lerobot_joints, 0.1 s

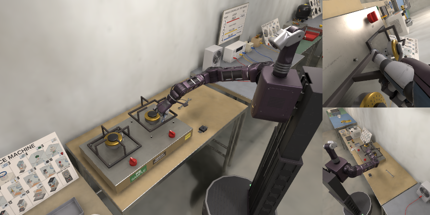R joints 68 19 -77 82 47 -55 -2, 606 31 177, 34 -19 -92, 49 87 0, 0, tips 55 80 67, 19 39 48, 4 38 46, -10 37 54, -23 47 73. Torso joints 745. Base. Camera 309 1012 1030, 23 -76 -61, -96 -29 0
{"j1.pos": 68.2, "j2.pos": 19.2, "j3.pos": -77.3, "j4.pos": 81.7, "j5.pos": 47.0, "j6.pos": -54.7, "j7.pos": -1.7, "grip.pos": 0, "thumb_x.pos": 55.0, "thumb_y.pos": 79.6, "thumb_z.pos": 67.3, "index_x.pos": 18.8, "index_y.pos": 39.3, "index_z.pos": 47.7, "middle_x.pos": 4.4, "middle_y.pos": 37.8, "middle_z.pos": 45.8, "ring_x.pos": -9.8, "ring_y.pos": 36.7, "ring_z.pos": 53.7, "little_x.pos": -23.3, "little_y.pos": 46.8, "little_z.pos": 72.8, "t1.pos": 744.6, "forward.pos": 0.0, "left.pos": 0.0, "turn_left.pos": 0.0}

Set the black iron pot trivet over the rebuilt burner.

{"j1.pos": 67.7, "j2.pos": 19.8, "j3.pos": -77.5, "j4.pos": 83.0, "j5.pos": 45.4, "j6.pos": -53.6, "j7.pos": -1.7, "grip.pos": 0, "thumb_x.pos": 54.6, "thumb_y.pos": 80.1, "thumb_z.pos": 67.2, "index_x.pos": 19.0, "index_y.pos": 40.8, "index_z.pos": 47.1, "middle_x.pos": 4.4, "middle_y.pos": 38.9, "middle_z.pos": 44.1, "ring_x.pos": -10.0, "ring_y.pos": 37.4, "ring_z.pos": 52.8, "little_x.pos": -25.3, "little_y.pos": 45.1, "little_z.pos": 69.1, "t1.pos": 745.0, "forward.pos": 0.1, "left.pos": -0.1, "turn_left.pos": 0.0}
